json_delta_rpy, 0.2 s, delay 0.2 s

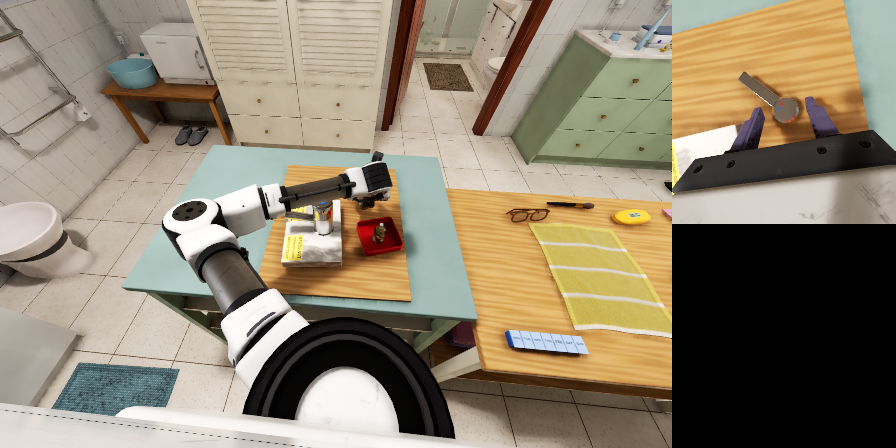R 790 -33 58, 55 4 -83, 7 -100 0, 58. Camera 244 7 623, 61 6 -79, 9 -100 0

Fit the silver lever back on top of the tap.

{"arm": {"position": {"x": -0.2, "y": 0.7, "z": -9.7}}}
